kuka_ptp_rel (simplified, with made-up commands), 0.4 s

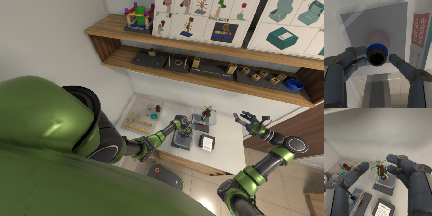R joints 26 13 103 87 -109 42, 602 -223 496, 72 61 -34, 61 -79 -12, 32, tips 0 -25 145, 12 24 147, -12 24 147. L joints -18 8 72 40 -72 96, 479 19 123, 0 1 -100, -4 -100 -1, 40, tips 0 29 145, 12 -28 147, -12 -28 146. Torso joints 827. Base. Camera 96 33 1060, 48 26 -83, 48 -88 0

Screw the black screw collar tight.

R: PTP_REL {A1 -0.03, A2 0.05, A3 -0.09, A4 -0.03, A5 0.02, A6 -0.03}
R: GRIP(32.7)
L: PTP_REL {A1 -5.29, A2 -4.74, A3 5.60, A4 -24.80, A5 20.77, A6 51.85}
L: GRIP(40.4)
